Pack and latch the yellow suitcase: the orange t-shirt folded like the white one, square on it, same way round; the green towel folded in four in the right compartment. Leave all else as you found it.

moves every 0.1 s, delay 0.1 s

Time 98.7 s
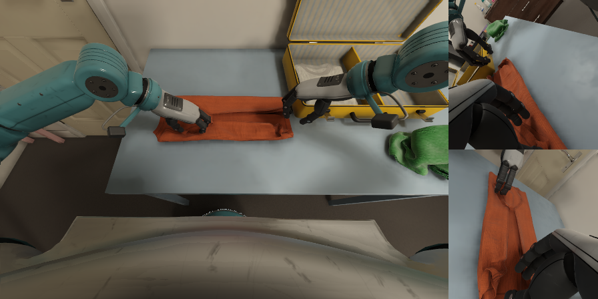C566 R550586314500600500417500556028t515526625i521568625m504568626e629523262 L477595310499599514400500498044t515483625i521424625m504423625e387560281 E501566

R501502498500498500500 L503488501499497499500m500505500
R501503497500496500500 L507481502498495499500t500494500i500505500m500505500
R500504496500496500500 L513478503497494500500i500504500m500505500
R500504497500497500500 L521481508496492500500t500496499m500501500
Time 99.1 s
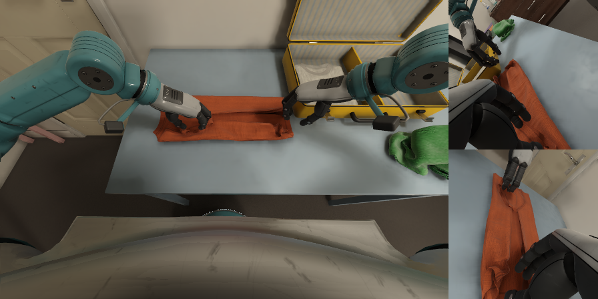C566 R550587313500600500414500552028t515526625i521568625m504568626e629524261 L480588310500599511400501492031t515476625i521430625m504429625e390558285 E501566

R500503498500498500500 L528485513496490499500t500499500i500502500m500502500
R500502499 L532489517497491499500e530495525
R500502499500499500500e500505500 L534491518497493499500t500501500
R500502498 L535492518498493499500
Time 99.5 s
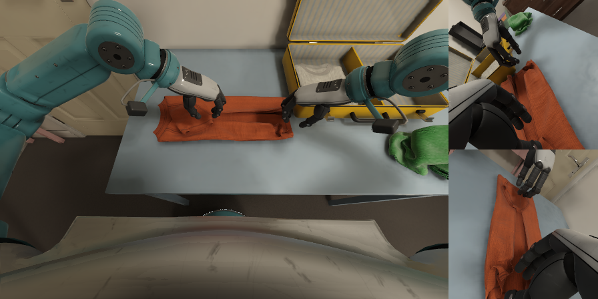C566 R550588312500600500413500550028t515526625i521568625m504568626e629525261 L493583317499600506402501479028t515475625i521432625m504431625e402556295 E501566

R500503499500499500500 L535493518498493499500
R499502499 L534494519498494500500
R500502499 L534495518498494500500
R500502499500499500500 L535496518499494499500
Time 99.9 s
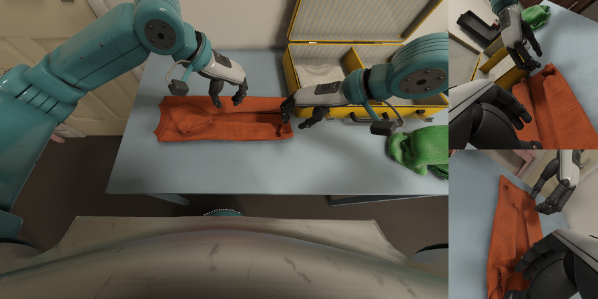C566 R550589311500600500413500549028t515526625i521568625m504568626e629525261 L505581323499600502404500471028t515475624i521432625m504431625e413555301 E501566

R500502499 L536497517499493499500
R500503499 L536499517499493499500
R500503499 L536501516499494500500
R500503499 L535504516500494500500
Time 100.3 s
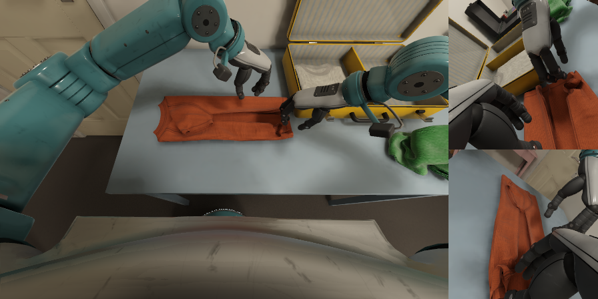C566 R550590311500600500412500548028t515526625i521568625m504568626e629526261 L520580330500600500407500462028t515475624i521432625m504431625e429553306 E501566

R499503499 L535507515501494499500
R499503499 L535511514501494499500
R500503499 L534514513500494500500e533498499
R500503499 L530515512500494500500e529494499
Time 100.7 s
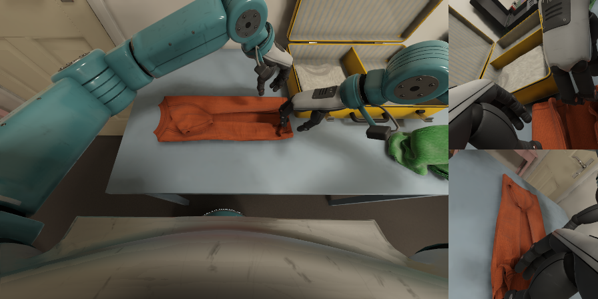C566 R550591311501600500412500548028t515526625i521568625m504568626e629526262 L535583336500600499411500455028t515475624i521432625m504431625e444553307 E501566

R500502499 L525514510501495500500e522492498
R499501499 L518511507501496499500e517492499
R500501500 L513509504501497499500e511495499
R500501500 L506506502
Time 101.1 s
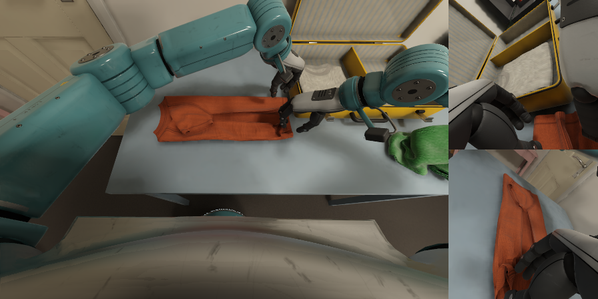C566 R550592310500600500412500548028t515526625i521568625m504568626e630527262 L545589340500600500414500449028t515475624i521432625m504431625e455549306 E501566

L502502501
hold
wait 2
R499501500 L501501500
R499502501 L502503499e502495501
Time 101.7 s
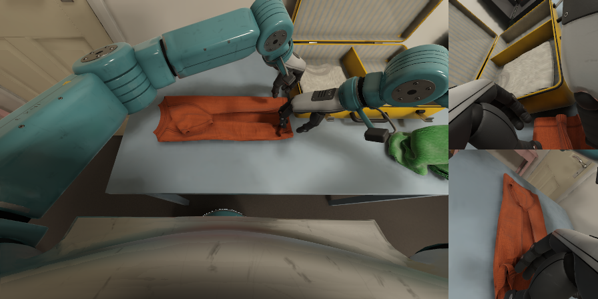C566 R550592310500600500412500548028t515526625i521568625m504568626e630527262 L546589340500600500415500448028t515475624i521432625m504431625e456549306 E501566

R498503501 L504505499e502494501
R497504501 L504506499e503495500
R497505501 L505508498e504498499
R497506501 L505510498e504498499
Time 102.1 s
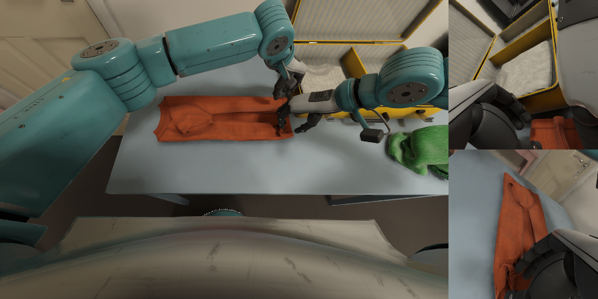C566 R549594311500600500412500548028t515526625i521568625m504568626e629527263 L547592340500600500415500448028t515475624i521432625m504431625e457548306 E501566

R498508500 L504511499e503499500
R499509500 L501511500e501500500
R500508500 L500511499e500502500
R501507500 L501510499
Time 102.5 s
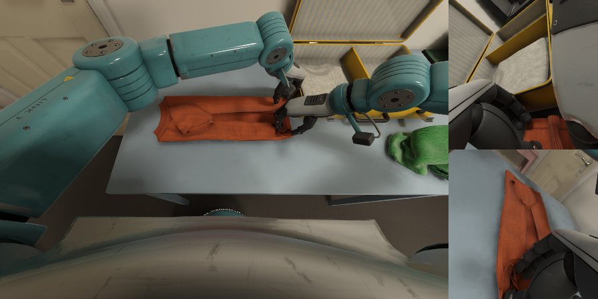C566 R548597311500600500412500548028t515526625i521568625m504568626e628527264 L548596339500600500415500448028t515475624i521432625m504432625e458547306 E501566

R500506500 L501508500
R500504500 L500505500
Li500499500
hold
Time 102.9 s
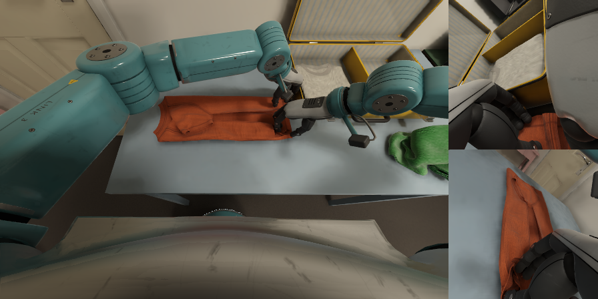C566 R548599311500600501412500548028t515526625i521568625m504568626e628528265 L548599339500600500415500448028t515475624i521432625m504432625e458548306 E501566

R500501500
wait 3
R500502500i500501500 L500501500
L500502500
hold
L500502501
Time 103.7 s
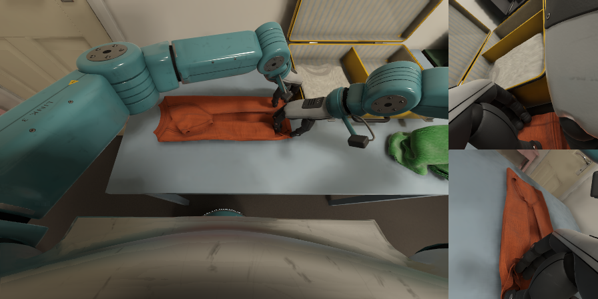C566 R548599311500600501412500548028t515526625i521568625m504568626e628528265 L548599339500600500415500448028t515475624i521432625m504432625e458549306 E501566

hold
L500501500
hold
Rt500505500i500497501m500495500 Lt500496500i500504500m500504500
R500502500m500494500 Lt500495500i500505500m500505500
R499502501t500505500i500495500m500494500 L499501499t500495500i500505500m500505500
R499502501499499500500t500505500i500493500m500494500 L498501499t500495500i500505500m500505500
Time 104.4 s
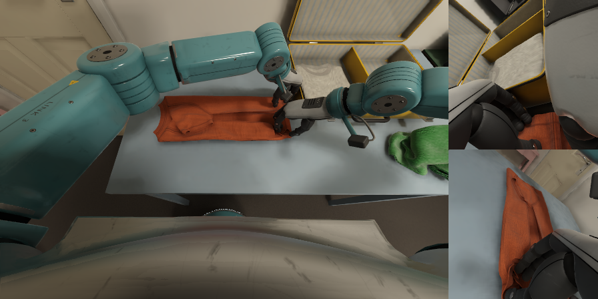C566 R548599311500600501412500548022t515529625i521567626m504565626e628528265 L548599339500600500415500448022t515472624i521434625m504435625e458549306 E501566

R499502501t500505500i500493500m500494500 L498501499t500496500i500505500m500505500
Rt500505500i500493500m500494500 Lt500495500i500505500m500505500
R499502500t500505499i500492499m500494499 L498501499t500495500i500506500m500505500
R499502501t500505499i500492499m500494499 Lt500495500i500506500m500505500
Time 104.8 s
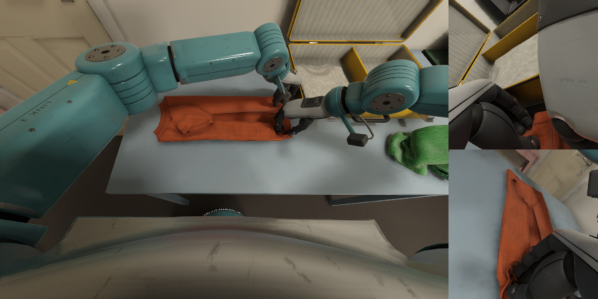C566 R547599311500600500412500548009t515534625i521560626m504557626e628528266 L548599339500600500414500448012t515467625i521440626m504441625e457549306 E501566

Rt500505500i500493499m500494500 L498501499t500494500i500506500m500505500
R500502501i500494499m500495500 L498501499t500494500i500507500m500505500
R500502501t500504500i500494499m500495500 Lt500493500i500507499m500506500
Rt500507500i500494499 Lt500492499i500508498m500506499
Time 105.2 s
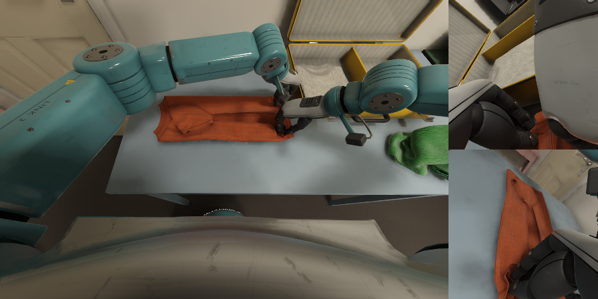C566 R547599312500600500412500548000t516538625i521553626m504551626e627528267 L547599338500600500415500448002t515463625i521445626m504446626e456549306 E501566

R500502500i500499499 Lt500495499i499505499m500503499
Rt500506498i499496499m500497499 Lt501489497i499508498m501504498
Rt500510496i499493497m501496498 Lt501485495i499510496m501506497
Rt501514495i499491497m501495498 Lt502483494i499511496
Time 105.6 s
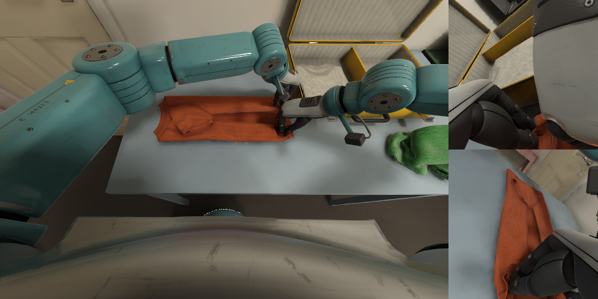C566 R546599312500600500412500548000t515539626i521551626m504548626e627528267 L547599338500600500415500448001t515463626i521448626m504447627e456549306 E501566

Rt501515494i499490496m501495497
Rt501515495
hold
Rm500498499
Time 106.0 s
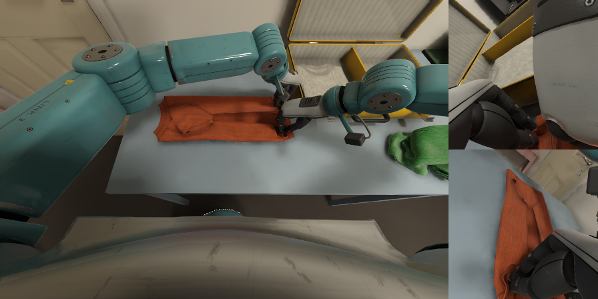C566 R546599312500600500412500548000t515542625i522551626m504545624e627528267 L547599338500600500415500448000t515463626i522449626m504447627e456549306 E501566

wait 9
R500498499 L498498501
R498494499 L496494501
R494489498 L493488502
R490485498 L490483503
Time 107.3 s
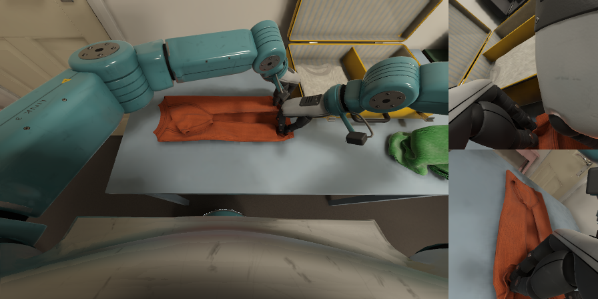C566 R546597311500600500412500548000t515542625i522551626m504545624e627528267 L546598338500600500415500448000t515463626i522449626m504447627e455548307 E501566

R486482498 L486481503
R484480498 L483480503
R483480497 L481479502
R481480497500500499500e489485513 L481479501500500499500
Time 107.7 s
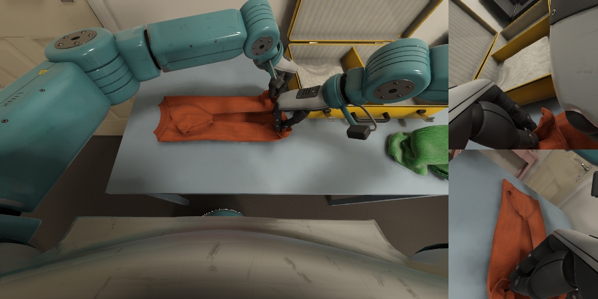C566 R540590310500600500412500548000t515542625i522551626m504545624e625525269 L540589340500600500415501448000t515463626i522449626m504447627e450545308 E501566

R480481498e485481515 L480481501500500498500
R479482499500500498500e485483516 L478482502500500497500
R478483499500500498500e482484518 L477483501499500497500
R477484499500500498500 L477484501499500497500
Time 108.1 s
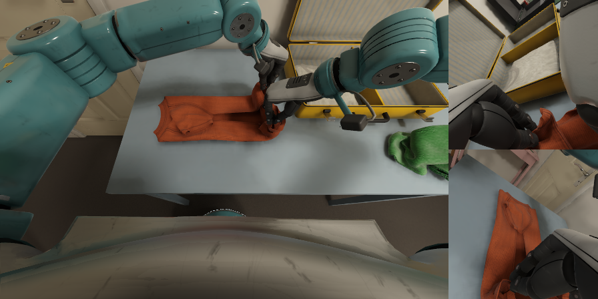C566 R532582310502600500412502548000t515542625i522551626m504545624e620518275 L531582340504600501415503448000t515463626i522449626m504447627e440542309 E501566

R477483499500500498500 L477484501500500497500
R477484499500500498500 L477485501500500497500e475494497
R477485499500500498500 L477485502500500497500
R476485499501500498500 L476484502500500497500
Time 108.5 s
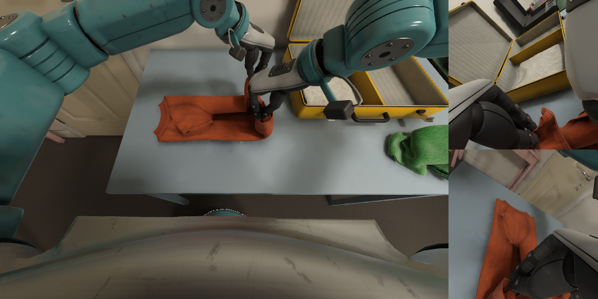C566 R522575309506600500412505548000t515542625i522551626m504545624e611511282 L522575341508600500415507448000t515463626i522449626m504447627e429540308 E501566

R476484499500500498500 L476485500500500496500
R476484499500500498500 L476485500500500496500
R476484500500500497500 L477485500500500496500
R477486499501500497500e472483508 L477485501500500496500
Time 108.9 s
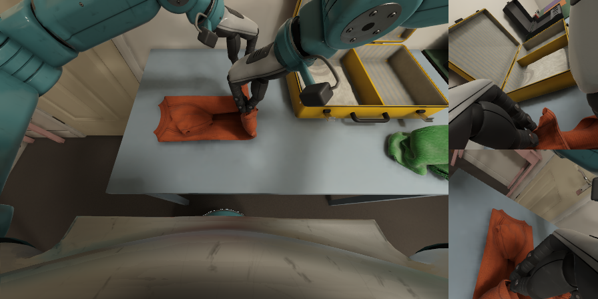C566 R512569309509600500412508548000t515542625i522551626m504545624e602505288 L512569341514599501416512448000t515463626i522449626m504447627e419539306 E501566

R479487499500500497500e476483505 L478487500500500496500
R482488500500500498500 L481489500500500496500
R486491500 L486491500500500497500
R490494500500500499500 L490494500499501498500
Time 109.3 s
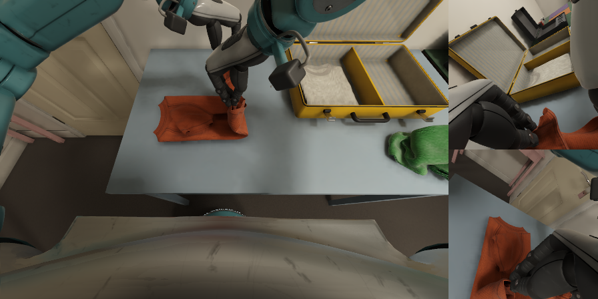C566 R504563309513599500413511548000t515542625i522551626m504545624e591499290 L504563341520598501416517448000t515463626i522449626m504447627e410539303 E501566

R495497500 L495497500
hold
hold
hold
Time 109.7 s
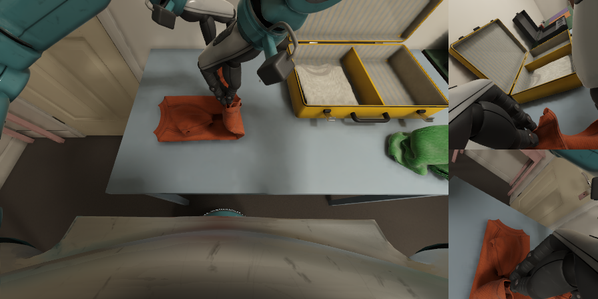C566 R502562309514599500413512548000t515542625i522551626m504545624e588497291 L502562341521598500416518448000t515463626i522449626m504447627e407539302 E501566

hold
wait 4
R499501500 L499500500
R496502501500500499500 L496502500501500499500
R493504502 L492504500501501498500
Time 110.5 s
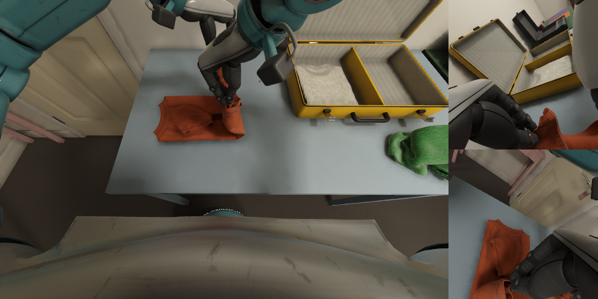C566 R502562309514599500413512548000t515542625i522551626m504545624e588497291 L501562341521598500416518448000t515463626i522449626m504447627e407539302 E501566

R488507502500500498500 L487508500501503497500
R484510503500500497500 L484510500501504496500
R480513504501500497500 L480512500502505495500
R478514504501500497500 L477514500502505494500e478513484
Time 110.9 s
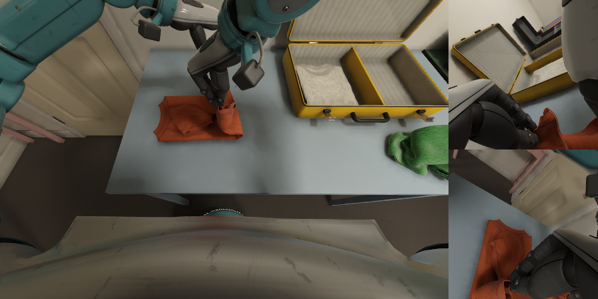C566 R497566310517599500413515548000t515542625i522551626m504545624e582498294 L496565341525597501415523452000t515463626i522449626m504447627e402543299 E501566

R477515504500500497500 L476516500502506494500
R477515504500500496500e468503507 L476516500502506494500
R477515504500500496500e468504506 L476515501502506494500
R477515503501500497500e468506505 L476515501501505494500
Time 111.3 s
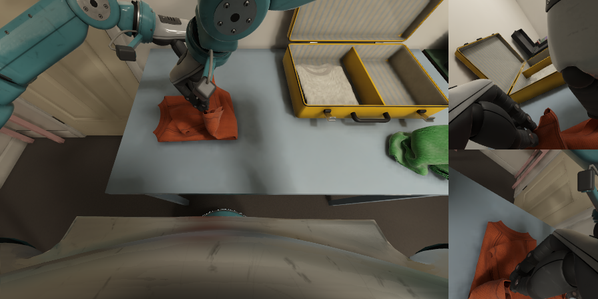C566 R487572312522597500414520548000t515542625i522551626m504545624e569499297 L487571341534594501414532460000t515463626i522449626m504447627e394549291 E501566

R478516503501500497500e469507504 L476516500502505495500
R478516503500499497500 L477517500502505495500
R477515503500499497500e474516506 L477516500502504494500
R477516503500499497500e475524508 L478517500502504494500e494507490
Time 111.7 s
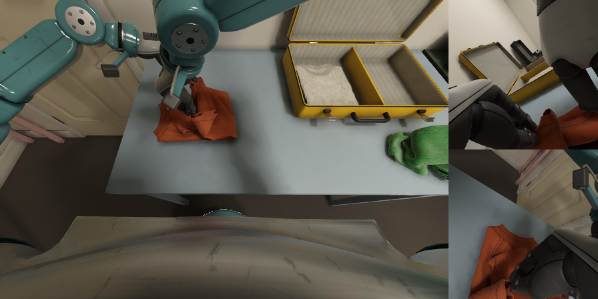C566 R478578313527596500415524547000t515542625i522551626m504545624e557502300 L477578342542591501414540467000t515463626i522449626m504447627e388555285 E501566

R478517503500498497500e476527507 L477517501502504495500e493513486
R479517503500498497500e477527505 L478517501503504495500e496516487
R480515502500499497500e479526504 L480516500502504495500e497514489
R483513502e481526503 L483513500502503496500
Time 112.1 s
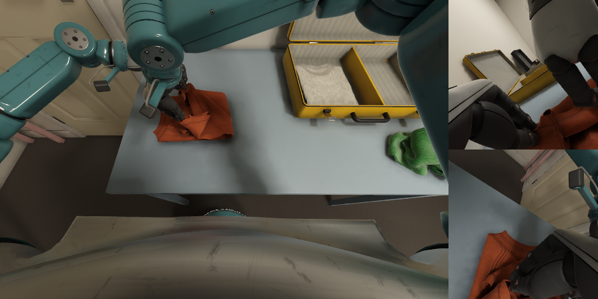C566 R469585314532595501415528545000t515542625i522551626m504545624e546513302 L468585342549587502416548474000t515463626i522449626m504447627e385561279 E501566

R487510501500499498500e486520501 L487511500501503497500
R491507501e490513500 L491507500501502498500
R495503500e495507500 L496504500
L499502500
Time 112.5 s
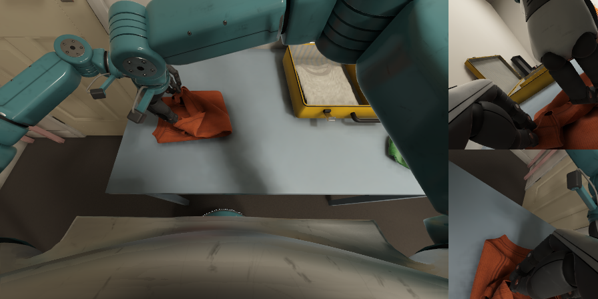C566 R464589315534594501416530545000t515542625i522551626m504545624e540521303 L463589342553585501418552477000t515463626i522449626m504447627e385564276 E501566

hold
hold
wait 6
R497502501 L498502500500501499500
R495504502e495509500 L497504499501501498500
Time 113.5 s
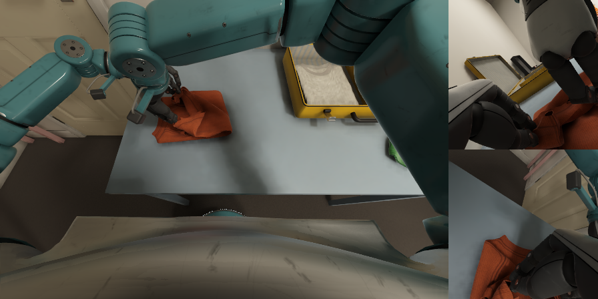C566 R464589315534594501416530545000t515542625i522551626m504545624e540522303 L463589342553585501417552477000t515463626i522449626m504447627e385564276 E501566

R493506502e494513500 L496505499501501497500
R493505502e494513500 L496504499501501497500
R493505502e494513500 L496504500501501497500
R494505503e494510499 L496505499
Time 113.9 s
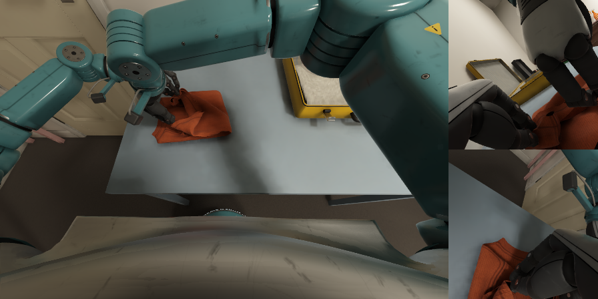C566 R461591316534594501416530545000t515542625i522551626m504545624e538526303 L462591342556583502419555479000t515463626i522449626m504447627e385565275 E501566

R494505503e494510499 L496504499500501498500
R494504502e494510499 L496503499501501498500
R496504501e496507499 L498503500
Re499503500
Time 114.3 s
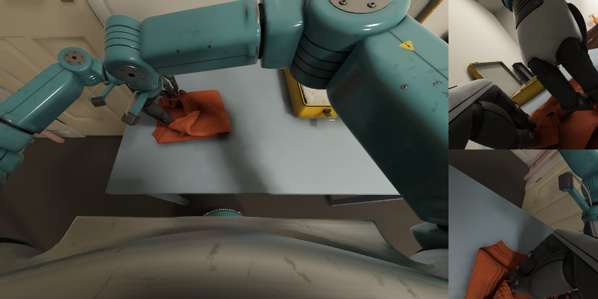C566 R459593317534594501416530545000t515542625i522551626m504545624e535531302 L460592341559581502421558481000t515463626i522449626m504447627e385567274 E501566

hold
hold
hold
hold
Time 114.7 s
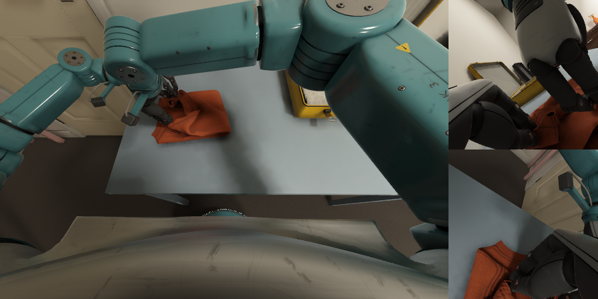C566 R459593317534594501416530545000t515542625i522551626m504545624e535531303 L460592341559581502421558481000t515463626i522449626m504447627e385567274 E501566

Rt501511496
Rt501505497i499497498m500504500
Rt500493499i499508500m499513501
Rt500484500i499515501m500517502
Rt501483501i500515500m500519503
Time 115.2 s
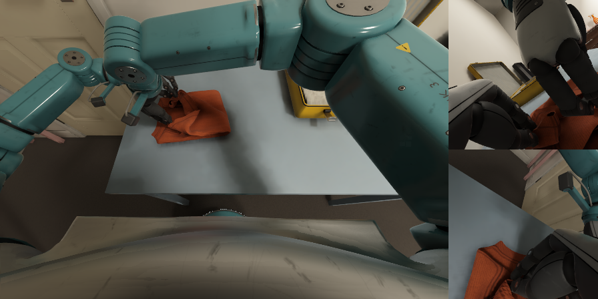C566 R459593317534594501416530545000t515540624i521555626m504553625e535531303 L460592341558581502421558481000t515463626i522449626m504447627e385567274 E501566

Rt500489501m500511500
Rt500496500i500504499
hold
hold
hold
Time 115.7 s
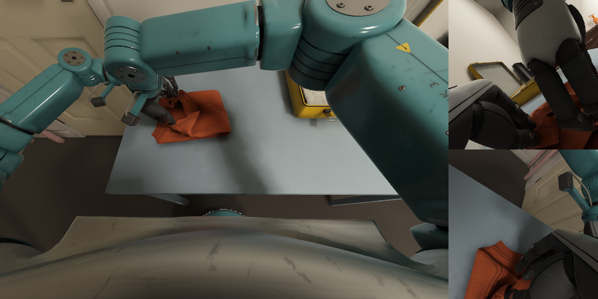C566 R459593317534594501416530545027t515526624i521568625m504567625e535531303 L460592341558581502421558481000t515463626i522449626m504447627e385567274 E501566

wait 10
R499496499500500501500
R499492498500500503500e505504502
R499487498500500505500e509507503
R500485498500500507500
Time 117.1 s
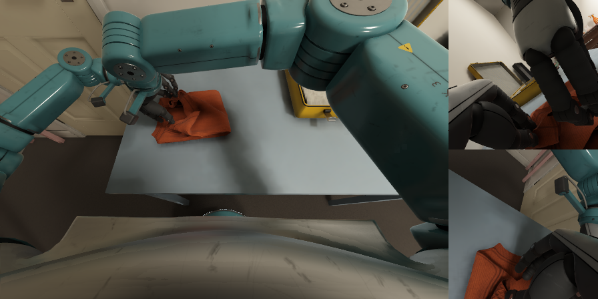C566 R458591316531595501415528545027t515526624i521568625m504567625e536531303 L460592341558581502421558481000t515463626i522449626m504447627e385567274 E501566

R502483498500500508500
R505483499499500509500
R511485500499500510500
R517487500499500510500
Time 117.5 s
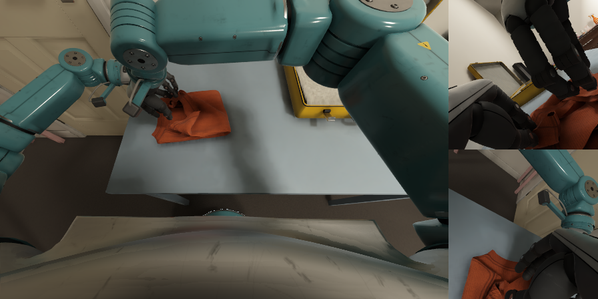C566 R459584316520598501412517545027t515526624i521568625m504568625e543532305 L460593341559581502421558481000t515463626i522449626m504447627e385567274 E501566

R522488500500500510500
R523489499500500509500
R522491500499500507500
R519493500499500505500
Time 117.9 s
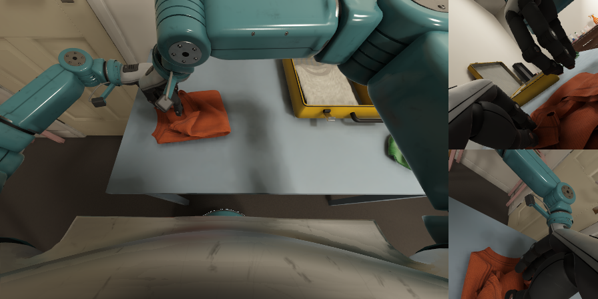C566 R467580316506600501411505545027t515526624i521568625m504568625e558533307 L460592341559581502421558481000t515463626i522449626m504447627e385567274 E501566

R515495500499500504500
R510496500500500503500
R505498500
hold
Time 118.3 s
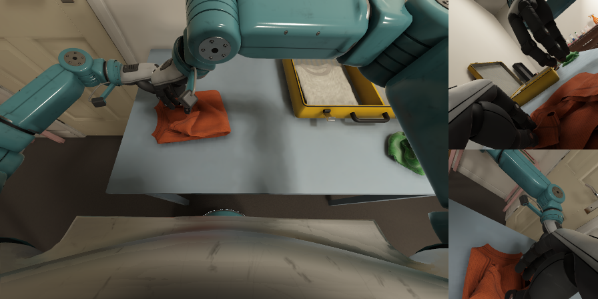C566 R473577316500600500411500545027t515526624i521568625m504568625e567535307 L460592341558581502421558481000t515463626i522449626m504447627e385567274 E501566

R500500500
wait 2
R500502501500503500500
R501504503500505500500
R501506504500508500500
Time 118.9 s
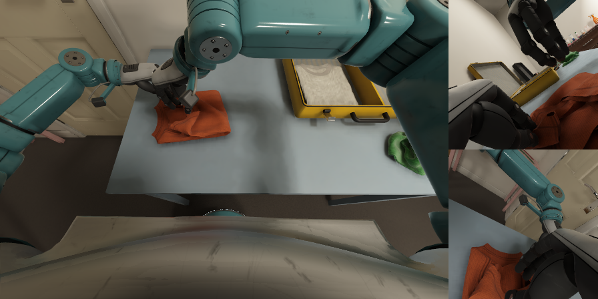C566 R473578316500600500411500546027t515526624i521568625m504568625e567535307 L460592341558581502421558481000t515463626i522449626m504447627e385567274 E501566

R501508505500511500500e498499501
R500510505500514500500
R500511506500516500500
R500510505500517500500
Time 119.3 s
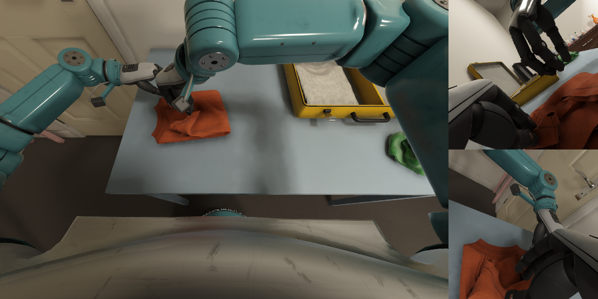C566 R473580318500600500419500559027t515526624i521568625m504568625e566535307 L460592341558581502421558481000t515463626i522449626m504447627e385567274 E501566

R501510505500516500500
R501511504500516500500
R500512503501516500500
R499515501501512500500
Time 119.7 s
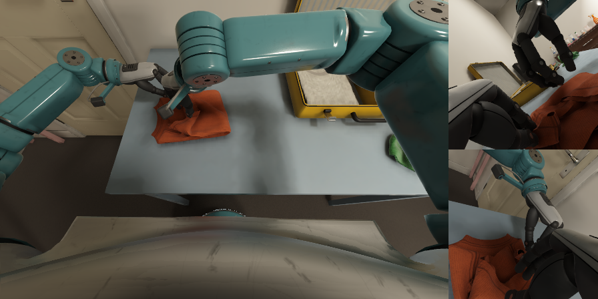C566 R474585320500600500435501576027t515526624i521568625m504568625e563537307 L460592341558581502421558481000t515463626i522449626m504447627e385567274 E501566

R500519500500507500500
R500519500
R500515500
R500509499
